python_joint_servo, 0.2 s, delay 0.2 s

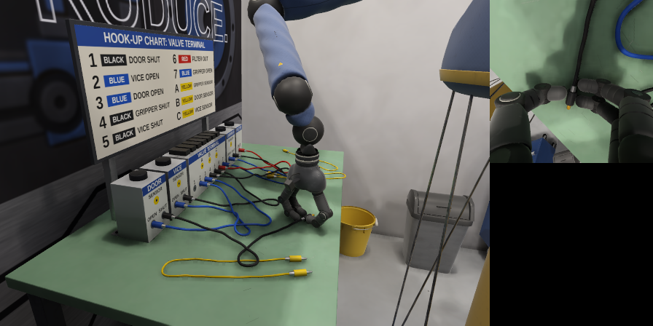R joints 80 29 -126 118 -59 -24 -134, 480 -139 851, -5 -4 -100, 63 -78 0, 15, tips 0 -19 155, 15 19 157, -15 18 157. Torso joints 939. Base. Camera 673 596 1287, -3 -94 -33, -100 3 0
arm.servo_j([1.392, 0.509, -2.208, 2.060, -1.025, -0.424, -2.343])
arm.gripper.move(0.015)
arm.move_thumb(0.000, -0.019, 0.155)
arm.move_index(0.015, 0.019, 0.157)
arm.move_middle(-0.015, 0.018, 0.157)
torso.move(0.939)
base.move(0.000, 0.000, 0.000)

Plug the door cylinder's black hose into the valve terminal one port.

arm.servo_j([1.396, 0.510, -2.206, 2.066, -1.030, -0.421, -2.338])
arm.gripper.move(0.000)
arm.move_thumb(0.000, -0.002, 0.149)
arm.move_index(0.015, 0.005, 0.153)
arm.move_middle(-0.015, 0.003, 0.152)
